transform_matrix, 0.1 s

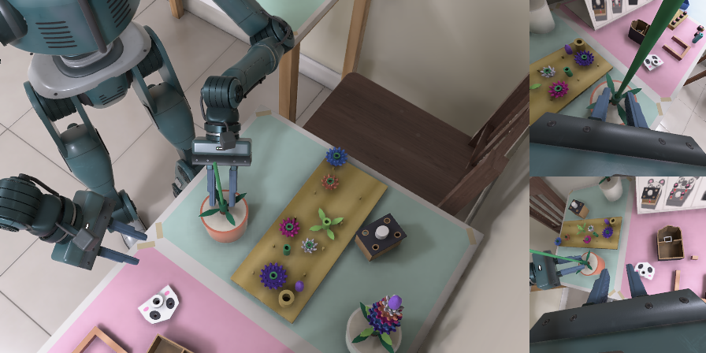R 549 -142 225, 34 51 -79, 63 -75 -21, 30. L 501 47 108, 59 -44 -68, -60 -80 0, 27. Camera 942 -131 1041, -41 26 -88, 56 83 -2
right matrix: 0.700 0.626 0.343 0.549 0.425 -0.751 0.505 -0.142 0.574 -0.208 -0.792 0.225; gripper: 0.030
left matrix: 0.543 -0.598 0.590 0.501 -0.405 -0.802 -0.439 0.047 0.735 -0.001 -0.678 0.108; gripper: 0.027

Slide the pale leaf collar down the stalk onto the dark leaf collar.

left matrix: 0.544 -0.597 0.589 0.489 -0.405 -0.802 -0.439 0.059 0.735 0.000 -0.678 0.117
